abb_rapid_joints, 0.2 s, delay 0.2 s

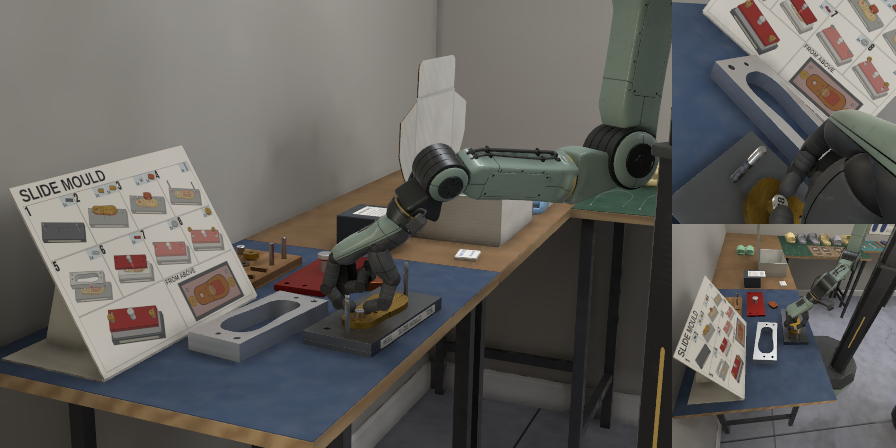R joints -85 0 96 -26 -70 46, 189 474 37, 0 0 -100, 74 67 0, 3, tips 23 39 129, 25 69 131, 8 53 80, -13 50 71. Torso joints 779. Base. Camera -1077 1223 545, 85 -47 -24, -49 -87 0
MoveAbsJ [-85.3,-0.1,96.5,-26.1,-69.9,46.4], vmax, fine, tool0;
g_MoveTo 3.3;
Set_thumb [22.6,38.5,129.1];
Set_index [24.6,68.7,130.9];
Set_middle [8.4,53.0,80.3];
Set_ring [-13.4,50.2,70.8];
Set_torso [779.4];
Set_base [0.0,0.0,0.0];

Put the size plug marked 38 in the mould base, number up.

MoveAbsJ [-85.3,-0.2,95.6,-26.3,-69.0,46.9], vmax, fine, tool0;
g_MoveTo 0.4;
Set_thumb [22.3,42.2,127.7];
Set_index [25.3,64.9,129.0];
Set_middle [8.4,53.1,80.2];
Set_ring [-13.3,50.3,70.7];
Set_base [0.1,0.0,0.0];
